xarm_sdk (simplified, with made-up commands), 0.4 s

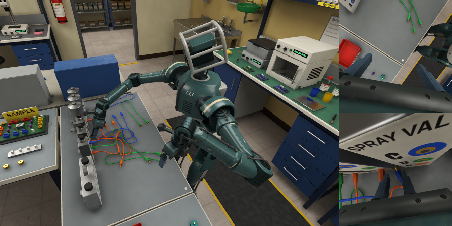R 629 -192 49, 47 27 -84, 11 -96 -25, 27. L 332 316 292, 9 -24 -97, -93 -36 1, 110. Base. Camera 573 781 940, -34 -71 -62, -91 41 3
right.set_servo_cartesian([628.8, -192.2, 49.0, -163.2, -28.7, -1.9])
right.set_gripper_position(209)
left.set_servo_cartesian([332.0, 316.0, 291.9, 179.6, -15.0, -69.1])
left.set_gripper_position(850)
base.move(0.0, 0.0, 0.0)

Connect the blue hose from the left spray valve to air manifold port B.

right.set_servo_cartesian([629.1, -193.9, 21.4, -164.7, -28.6, -1.3])
right.set_gripper_position(170)
left.set_servo_cartesian([332.2, 315.9, 291.6, 179.6, -15.0, -69.1])
